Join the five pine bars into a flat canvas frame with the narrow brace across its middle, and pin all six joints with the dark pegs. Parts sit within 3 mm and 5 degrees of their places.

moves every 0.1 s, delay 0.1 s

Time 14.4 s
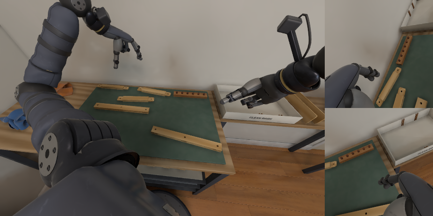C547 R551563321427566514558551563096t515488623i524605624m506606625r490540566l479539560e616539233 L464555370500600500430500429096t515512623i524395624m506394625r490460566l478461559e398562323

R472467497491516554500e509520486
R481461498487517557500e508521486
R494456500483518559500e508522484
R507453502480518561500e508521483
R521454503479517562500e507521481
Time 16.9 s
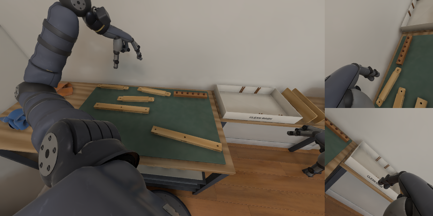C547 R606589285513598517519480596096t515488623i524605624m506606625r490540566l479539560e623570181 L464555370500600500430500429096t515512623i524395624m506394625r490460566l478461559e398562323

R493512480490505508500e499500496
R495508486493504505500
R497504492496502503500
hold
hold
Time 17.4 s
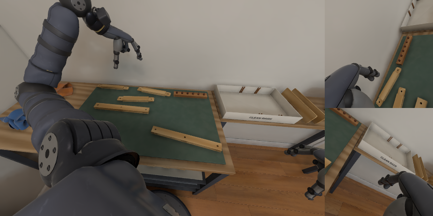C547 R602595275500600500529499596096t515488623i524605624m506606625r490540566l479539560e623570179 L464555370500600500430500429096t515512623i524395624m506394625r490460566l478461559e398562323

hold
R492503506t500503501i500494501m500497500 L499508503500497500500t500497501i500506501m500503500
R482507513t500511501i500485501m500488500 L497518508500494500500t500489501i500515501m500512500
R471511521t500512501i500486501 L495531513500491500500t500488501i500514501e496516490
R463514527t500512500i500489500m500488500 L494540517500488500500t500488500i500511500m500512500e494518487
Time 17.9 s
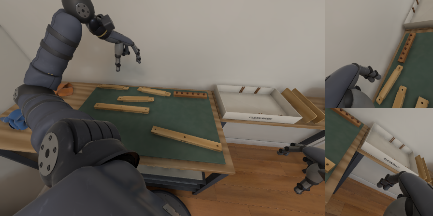C547 R597597278500600500529500596087t515495625i524594626m506599625r490540566l479539560e623572183 L463561373500600500435500424087t515505625i524406626m506401625r490460566l478461559e397563322

R458516530t500511500i500491500m500488500 L493544519500486500500t500489500i500509500m500512500e494517486
R457516530t500506500i500496500m500489500 L493546520500486500500t500494500i500504500m500511500e496519487
R457516530t500507500i500496500m500495500 L494545520501486500500t500493500i500504500m500505500e496514488
R457517529i500499500 L493546519501485500500i500501500e498513490
R456517529t501516499i499492499m500494499r500501498l500500498 L493547519500485500500t500484499i499508499m500506499r500500498l500500499e500514493
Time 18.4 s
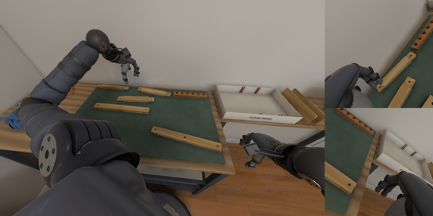C547 R574606294500600500529500596062t515508624i524584626m506585625r490540566l479539560e620581210 L459585383500600500456500410061t515492624i524416626m506415625r490460566l478461559e394572315

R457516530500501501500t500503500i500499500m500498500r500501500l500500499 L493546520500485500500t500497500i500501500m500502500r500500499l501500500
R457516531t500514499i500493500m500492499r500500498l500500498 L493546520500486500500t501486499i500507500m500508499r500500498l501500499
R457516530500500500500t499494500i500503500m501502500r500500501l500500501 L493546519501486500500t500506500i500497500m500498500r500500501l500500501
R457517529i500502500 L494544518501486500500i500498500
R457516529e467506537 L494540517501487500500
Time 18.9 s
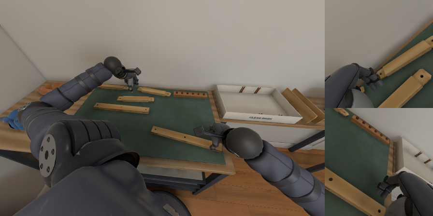C547 R550615310500600499529501596048t515517624i523580625m506580625r490540565l479539559e606588236 L455611394500600499482499402048t516483624i523420625m506420625r490460565l479461559e395576313

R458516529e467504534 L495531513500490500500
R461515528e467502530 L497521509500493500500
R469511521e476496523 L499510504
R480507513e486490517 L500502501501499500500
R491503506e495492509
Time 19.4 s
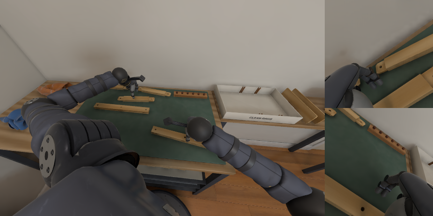C548 R530623324500600499529501596056t515511624i524582625m507583625r490541566l478539560e589590253 L454623399500600500496500400056t515489624i524418625m506417625r490460566l478461560e396575316

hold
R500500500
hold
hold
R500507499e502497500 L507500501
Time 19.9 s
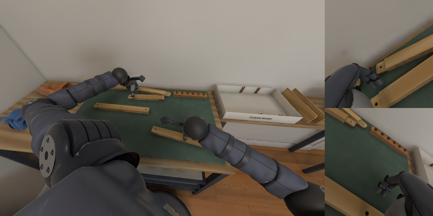C547 R529623325500600500529500596056t515511624i524582625m507583625r490541566l478539560e587588256 L454623399500600500496500400056t515489624i524418625m506417625r490460566l478461560e396575316

R500515498e503499498 L516500503
R500521498 L526499506
R499523498 L531499507
R499518499 L526499506
R500512499 L517500503
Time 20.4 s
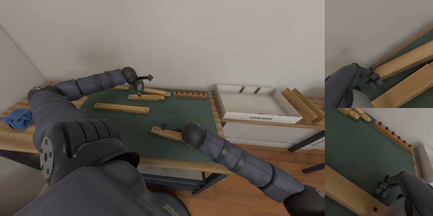C548 R528632325500600500529501596056t515511624i524582625m507583625r490541566l478539560e588590254 L465623402500600500496500400056t515489624i524418625m506417625r490460566l478461560e400568325

R500508500 L509500501500499499500
R500507500
R500507499
Ri501501500m499500501
Rt501500501
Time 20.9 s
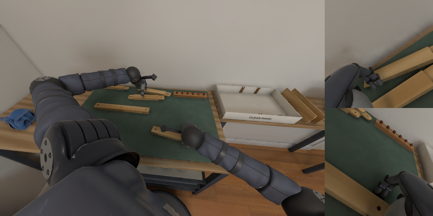C547 R528634325500600501529499596056t514511624i523582625m507583625r490541566l478539560e587592254 L468623402500600500497500400056t515489624i524418625m506417625r490460566l478461560e403562330

Ri501502500 L500500501
R500506499t501505501i500496500m500496501
R500503499t501512500i500488500m500488500
R500499499
Rt501511500i500495500m500489500
R500499500t500503500i500496500
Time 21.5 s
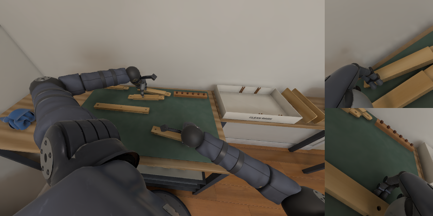C547 R528634325500600500529500596040t515519625i524573625m506574625r490541566l478539560e587591254 L468623402500600500497500400056t515489624i524418625m506417625r490460566l478461560e403563329

Rt501508498i499495499m500497499r500500499l500500499
R500498500t502520495i499489498m500492497r500500497l501500497
R500490500t502528491i498487496m500488495
R500481500500499500500t502524493r500500497
R499474500500495500500t502524493i498485497m499486496r500500497l501500498e506485505
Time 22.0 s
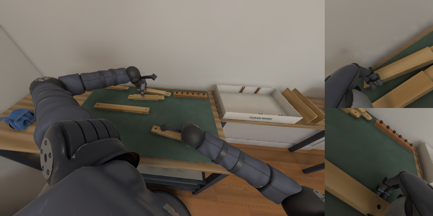C547 R528632325500600500529500596031t515524624i524570625m506570625r490540564l479539557e587591254 L468623402500600500497500400056t515489624i524418625m506417625r490460566l478461560e403563329

R500473499500492500500t502523493i499486497m499487496l500500498e509483503
R501486499500489500500t502521494i499488497m499488496r500500497l500500498e510490498
R501504499500487500500t501518495i499490497m500491497r500500497l500500498e510499493
R501517499500490500500t501515496i499492498m500492497l500501498e506506492
R500522500500495500500t501513497i499493499m500494498r500501497l500501498e502509493
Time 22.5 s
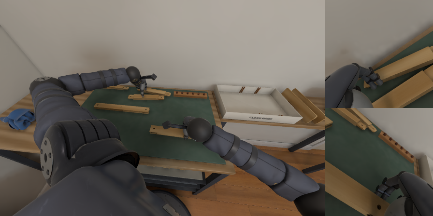C547 R528624325500600500513500599031t515523624i524569625m506569625r491540560l479539554e592585254 L468623402500600500497500400056t515489624i524418625m506417625r490460566l478461560e403563329

R500521500t501512497i499494499l500501498e500509494
R500517500
R500510500t501512498r499501499l500501499
Rt501514497i500493498m500493498
Rt502516497i500492499r499501499l500501499
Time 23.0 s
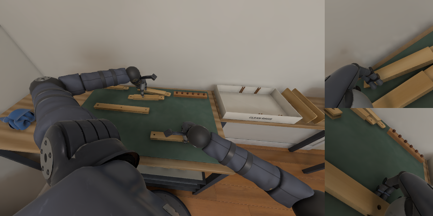C547 R528634325500600500509500600032t515523624i523569625m506570625r490541557l479541552e591590251 L468623402500600500497500400056t515489624i524418625m506417625r490460566l478461560e403563329

Rr500501499
Rt501512498i499494499m500494498 L500501500
Rt500504499i499498499m500498499 L502507500
R501500499t500499500i500501500m500501500r500499501l500500501 L504513500
Rt500498500i500502500m500502500 L505518500500501501500
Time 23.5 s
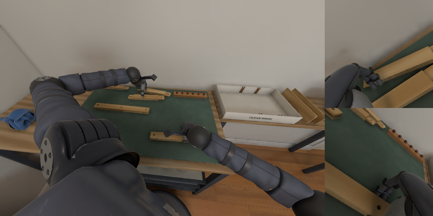C547 R528634325500600500509500600032t515522624i524569626m507570625r490542556l478542551e591590252 L468624402500600500497500400056t515489624i524418625m506417625r490460566l478461560e403562330

R500498500t500497500i500504500m500503500 L505520500
R500494500t500496500i500504500m500504500 L503516501
R500488500t500489500i500511500m500511500r500499502l500500501 L501511500
R500481500t500492500r500499506l501497503 L500508499
R500477500l501499503 L500505500
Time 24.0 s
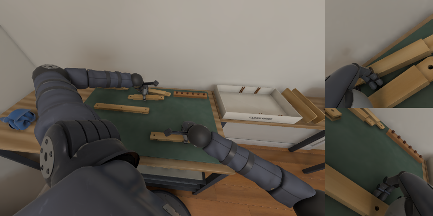C548 R528632324500600500509500600044t515516624i524575626m507576625r490541557l478542552e592589252 L470633402499600500496500400056t515489624i524418625m506417625r490460566l478461560e408554335

R500481500l501498506 L500503500
R500487500i500501500r500500502
R500493500r500500502l500499504 L500502499499500500500i500499500
Rr500500502
Rr500500502 L500502500i501499500
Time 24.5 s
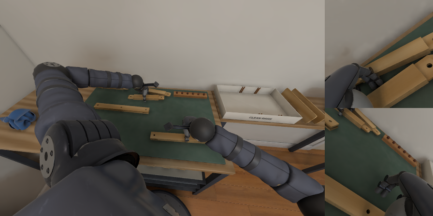C547 R528623325500600500509500600057t515510624i524582626m507582625r490540564l479539559e592585254 L470634403500600500496500400056t515489624i523418625m506417625r490460566l478461560e409553336

hold
R500499501r500500501 Lt500495500i501504500m500504500
R500492501 L500500499t500487500i500512500m500511500
R499485498e502492503 L500498499m500512500
R492486488500502501500e500493504 Lt500498500i500504500m500504500
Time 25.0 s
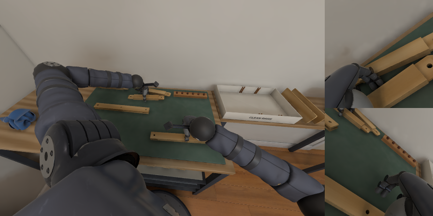C547 R528622325500600500509500600057t515510624i524582626m507582625r490540566l478539559e592584254 L470634403500600500496500400048t515485624i524421625m506421625r490460566l478461560e409553336

R483490476500504501500e499490506 Lt501490498i499505499m500504499r500500499l501500499
R477494468500506500500e496488509 Lt502478494i499509497m500509497r500500497l501500497
R475495465500506500500e490495510 L500497500t503469491i498515497m500514496
R475496465500506500500e485502510 L500490500t502473492i499515497r500500497
R477496466499506500500 L502481499500501500500t502472491i499516496m500515495r500500497l500500498
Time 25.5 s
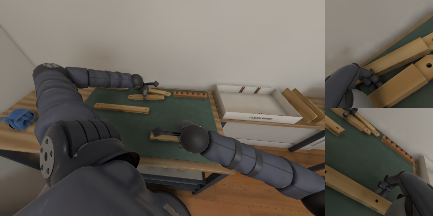C547 R521616314499600500516500599057t515510624i524582626m507582625r490540566l478539559e590580258 L470634402500600499496499400033t516476623i523428625m506428624r490460564l479461558e408554335

R482496474499505500500 L510475495500505500500l501500498
R488498483500503500500 L520475491500509500500t502473491i498515496m499514495r500500497l501499498
R495500492 L530483488500513500500t502475492i498513497m499512496r500500497l500499498
R500500497 L536492485500516500500t502476493i498512497l500500498
R501500500499500500500 L539497484500518500500t502478494m500511497r500499497l500500498e515477515
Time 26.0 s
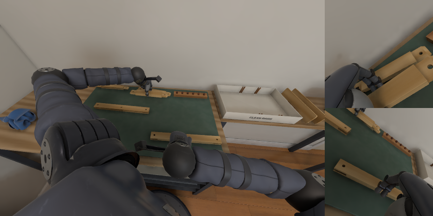C547 R511615300499600501524500597057t515510624i524582626m507582625r490540566l478539559e584582261 L478623399500600499484499401032t515476624i523429625m506429625r490460560l479460554e407555334

R500500500 L539499483500519500500t502479494i499511497m500510497l500499498
L540500482500519499500t502480495i499511498
L540499483500518499500t502481495i499510498r499499499l500499499
L540499483500518500500l500499499
L540499483500518500500m499509497r499499499
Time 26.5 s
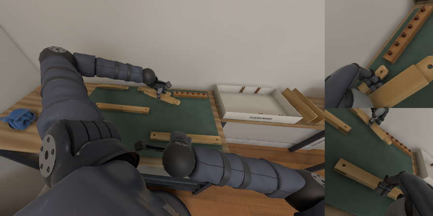C547 R511615300499600500524500597057t515510624i524582626m507582625r490540566l478539559e584582261 L500622390499600500451500413032t515476624i523429625m506429625r490459557l479459552e418542342

L539500483499518499500r500499499
L539500483499518499500
L539499484500518499500t502479495m500510497r500499499
L540499483500518499500e533490509
L540499483500518500500e539485507
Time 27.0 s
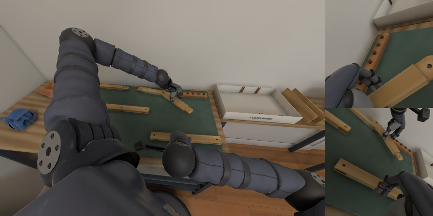C547 R511615300499600500524500597057t515510624i524582626m507582625r490540566l478539559e584582261 L521622381500600500424499435032t515476624i523429625m506429625r490458556l478458551e436532349

L539499483500518500500e547478504
L539499483500518499500e545483502
L539500483500518499500t501481494e540493502
L539500484500518500500e532504503
L539499484500518500500
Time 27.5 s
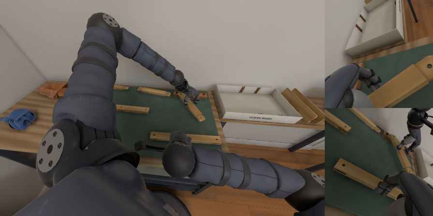C547 R511615300499600500524500597057t515510624i524582626m507582625r490540566l478539559e583582261 L543622372500600499407500464032t515476624i523429625m506429625r490457556l478458551e459525351

L537500484500518499500e520520506
L534501485500517499500t501478494i499512498m500511497e530506500
L531503486500515500500i499512497e538494494
L522503490500510500500e531495494
L510502495i499511497e514498497
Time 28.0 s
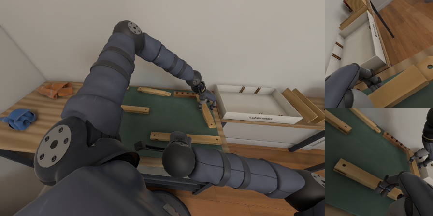C548 R511615300499600500524501597057t515510624i524582626m507582625r490540566l478539559e584582261 L563623364499600499400499495032t515476624i523429626m506429625r490457556l478458551e476529352

L501501499500501499500t502479495i499510498m500510497e503499499
Lt502480495
L499499500i499509498m499509497
Lt502481495
hold
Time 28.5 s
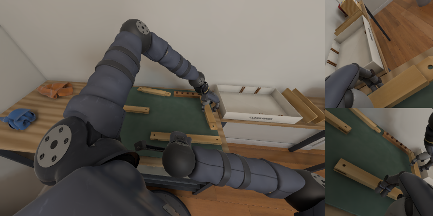C548 R511615300499600500524501597057t515510624i524582626m507582625r490540566l478539559e584582261 L565624363500600499400500499032t515477624i524429625m506429625r490457556l478458551e479528351

L498500500
L490499500
L480499501500501500500e478501504
L465499502e464501505
L453499502500502500500
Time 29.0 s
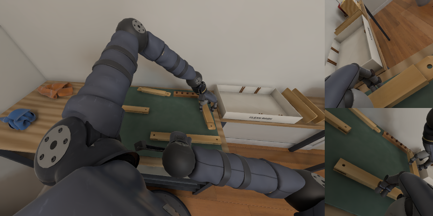C547 R511615300499600500524501597057t515510624i524582626m507582625r490540566l478539559e583582261 L561624363500600500400500499032t515477624i523429625m506429625r490457556l478458551e474528352

L447498503500502500500
L446498503500502500500e449501497
L446499503500502501500
L446499502500502501500
L445499502500502501500
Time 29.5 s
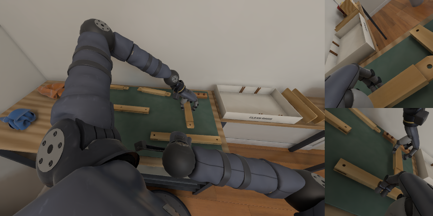C547 R511615300499600500524501597057t515510624i524582626m507582625r490540566l478539559e584582261 L533623364500600500400500503032t515477624i523429625m506429625r490457556l478458551e447529351

L445499503500502500500
L448499503500502500500
L451500503500502501500
L458502502
L466506501500502501500e461577468
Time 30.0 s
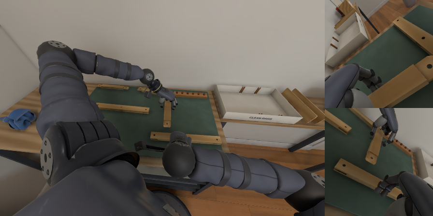C547 R511615300499600500524501597057t515510624i524582626m507582625r490540566l478539559e584582261 L505623366501600500400501506032t515477624i523429625m506429625r490457556l478458551e415542340

L473510501e477569472
L479517502e490535483
L490519502e498510495
L497519501e501500501
L499516500e503500503
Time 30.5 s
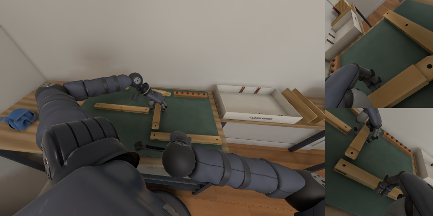C547 R511615300499600500524500597057t515510624i524582626m507582625r490540566l478539559e584582261 L492630366500600500400500508032t515477624i523429625m506429625r490457556l478458551e403569328

L499508501
L500502500
hold
hold
L501500496
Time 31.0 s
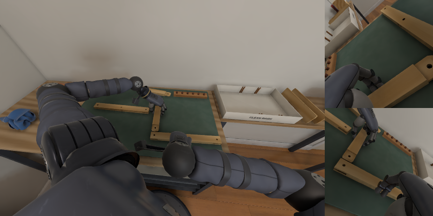C547 R511615300499600500524500597057t515510624i524582626m507582625r490540566l478539559e584582261 L492634366500600500400500508032t515477624i523429625m506429625r490457556l478458551e404568329

L501500491
L500500489500501501500
L499500488
L499501486500500500500
L499500484
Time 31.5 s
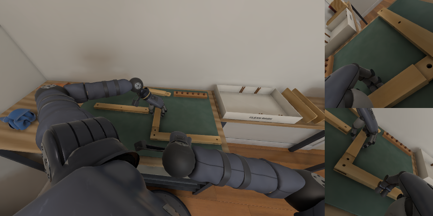C547 R511615300499600500524500597057t515510624i524582626m507582625r490540566l478539559e584582261 L492634362499600501400499509032t515477624i523429625m506429625r490457556l478458551e403570327

L498500483
L498500485
L499500491
Lt500481495
hold
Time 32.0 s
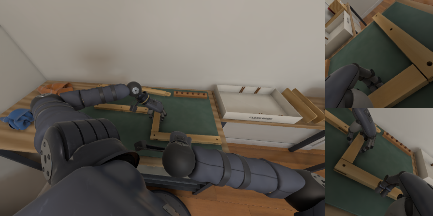C547 R511615300499600500524500597057t515510624i524582626m507582625r490540566l478539559e584582261 L491634355499600501400499509032t515477624i523429625m506429625r490457556l478458551e400574322

hold
Lt500490498i500505499m500505499
L501499500t501500500i500501500m500501500
Lt500501500i500498500m500499500
L500498500t500502500i500497500m500497500
L500490499t500503500i500496500m500496500
L498481500500499500500t500508500i500493500m500492500r500501502l500501501
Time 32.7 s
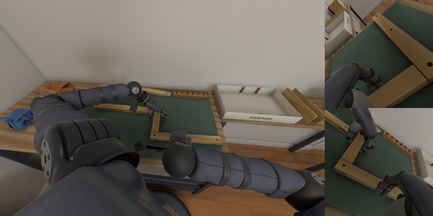C548 R511615300499600500524501597057t515510624i524582626m507582625r490540566l478539559e584582261 L491633354499600500400499509038t515479624i524426625m506427625r490457556l478458551e400574321

L491476507500495500500t500511500i500490500m500490500r500502506l501502505
L481477516500491500500r500501505l500501503
L472485523500486500500m501496500r500501503l501502506e492512481
L467493527500483500500r500501505e492510481
L464498528500482500500
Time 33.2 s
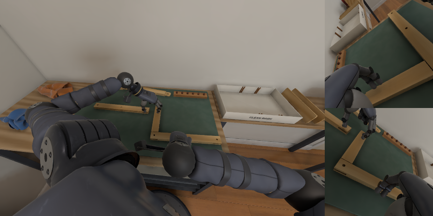C547 R511615300499600500524501597057t515510624i524582626m507582625r490540566l478539559e584582261 L482623362500600501400500492059t515490624i524416625m506416625r490459561l479460556e397579315

L463499529500482501500r500500504l500500502
L463500530500482501500
L464500530500482500500l500500501
L464500530500481500500e498501494
L463500530500481501500e498499496
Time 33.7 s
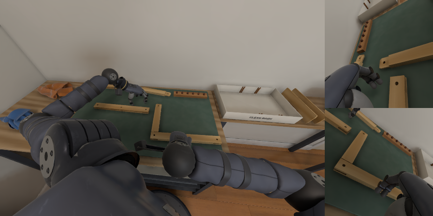C547 R511615300499600500524500597057t515510624i524582626m507582625r490540566l478539559e584582261 L462622378500600500409500459059t515491624i524416625m507416625r490460566l479461559e394584307

L463500530500482501500e499499498
L464499530501482500500e500499501
L464499530501482500500
L464500529500482501500
L464500530500481501500
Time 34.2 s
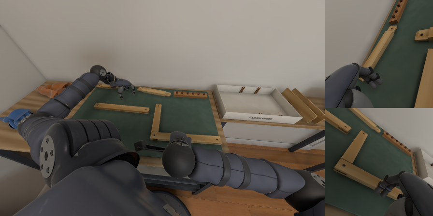C547 R511615300499600500524500597057t515510624i524582626m507582625r490540566l478539559e584582261 L442623395500600499429500430059t515491624i524416625m507416625r490460566l479461559e394583306

L464500530501481501500
L463500530501482500500
L463499530500482500500e503490512
L463500529500481501500e503487515
L464500530501481501500e504487516
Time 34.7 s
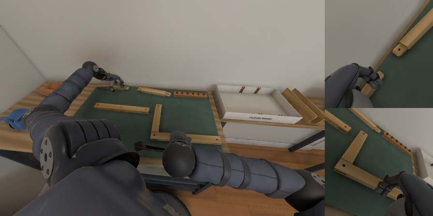C547 R511615300499600500524500597057t515510624i524582626m507582625r490540566l478539559e584582261 L421623411500600499457499410059t515491624i524416625m507416625r490460566l479461559e396581312

L465500529501482500500
L468499527500484501500
L475499521500487501500
L483499514501491501500
L491500507
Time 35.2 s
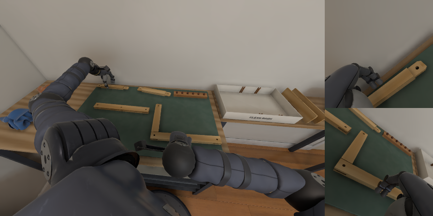C548 R511615300499600500524500597057t515510624i524582626m507582625r490540566l478539559e584582261 L404622424500600499485499401059t515491624i524416625m507416625r490460566l479461559e399573321

hold
L501500500500499500500
hold
L500500499500500500500
hold
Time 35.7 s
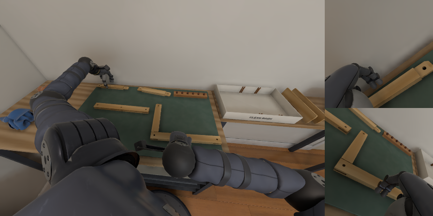C547 R511615300499600500524500597057t515510624i524582626m507582625r490540566l478539559e584582261 L403622426500600500488499401059t515491624i524416625m507416625r490460566l479461559e400572323

hold
hold
Le502505500
Le505513500
Le507517501
Le508517502
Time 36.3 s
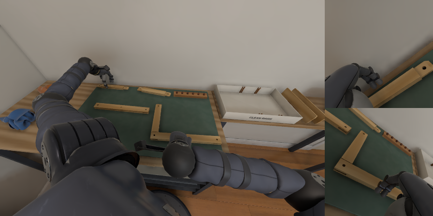C547 R511615300499600500524500597057t515510624i524582626m507582625r490540566l478539559e584582261 L403623426500600500488500401059t515491624i524416625m507416625r490460566l479461559e401575323

Le509517502
Le511518503
Le512517504
Le510513503
hold
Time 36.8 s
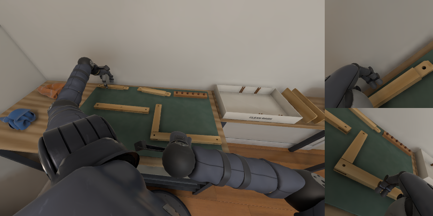C547 R511615300499600500524500597057t515510624i524582626m507582625r490540566l478539559e584582261 L403623426500600500488500401059t515491624i524416625m507416625r490460566l479461559e406585324

hold
hold
L500506505
L501513510
L501517509
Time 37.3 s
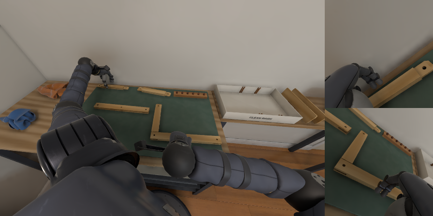C547 R511615300499600500524500597057t515510624i524582626m507582625r490540566l478539559e584582261 L403624427500600499488499401059t515491624i524416625m507416625r490460566l479461559e408586325

L500518506
L500517502
L500514500
L500509500
hold
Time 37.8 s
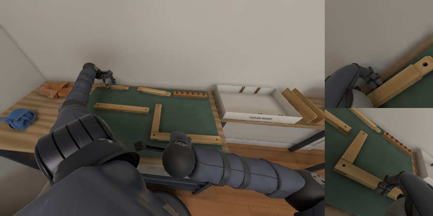C547 R511615300499600500524500597057t515510624i524582626m507582625r490540566l478539559e584582261 L403633429500600499488499401059t515491624i524416625m507416625r490460566l479461559e411587328

hold
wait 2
Lt500495500i500504500m500504500
L500500501t500487500i500512500m500512500
Li500512500m500512500
L501499502501500500500t500489500i500512500m500512500
